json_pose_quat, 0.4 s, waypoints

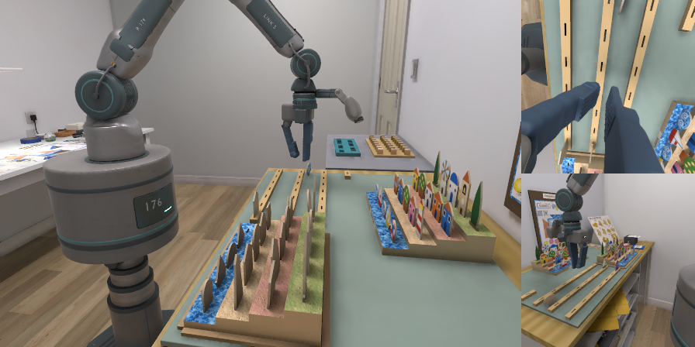R 514 233 111, 0 -1 -100, 99 12 0, 14. Base. Camera 822 -616 335, -45 85 -29, 89 46 -3
{"arm": {"position": [0.514, 0.233, 0.111], "rotation": [0.004, 0.664, 0.748, -0.005], "gripper": 0.014}, "base": [0.000, 0.000, 0.000]}

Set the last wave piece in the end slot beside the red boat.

{"arm": {"position": [0.486, 0.374, 0.084], "rotation": [0.002, 0.677, 0.736, -0.001]}}
